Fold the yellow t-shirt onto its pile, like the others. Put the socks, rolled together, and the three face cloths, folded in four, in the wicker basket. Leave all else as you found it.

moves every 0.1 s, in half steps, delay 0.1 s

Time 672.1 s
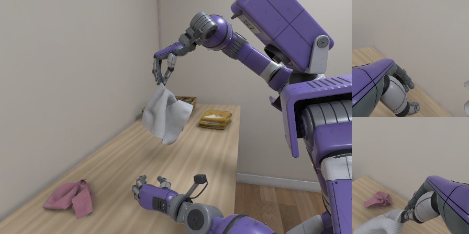C518 R486532448480598490404483521000t514541625i519554626m504550626r488547622e560506510 L479597400484516598599507515030t515476624i521431625m504430625r488430622e565591306

B498502489
B497503477
B495504466
B494505457
B492506447
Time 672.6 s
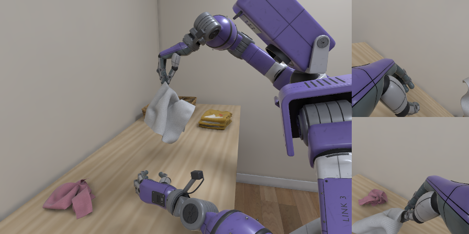C518 R490532455480598491406483528000t514541625i519554626m504550626r488547622e567506511 L480597408491516598599507508030t515476624i521431625m504430625r488430622e560591307

B491507438
B490509432
B489510426
B489510422
B488510419
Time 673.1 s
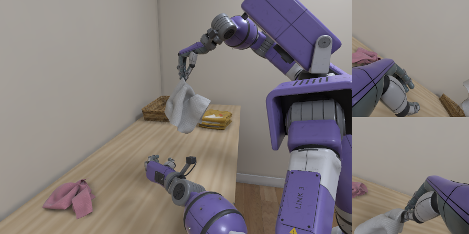C518 R508532477478598496415483550000t514541625i519554626m504550626r488547622e594506513 L486597433515515598598507484030t515476624i521431625m504430625r488430622e541591316

L500500500 B488510418
B488511416
B488511418
B489510423
B490509427
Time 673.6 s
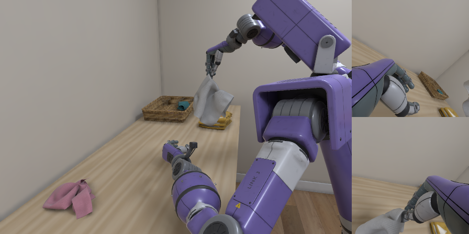C518 R537532496478598503433483573000t514541625i519554626m504550626r488547622e630506506 L503597461543515589589507455030t515476624i521431625m504430625r488430622e521591333

B490508432
B491507439
B492507447
B494506457
B495504466
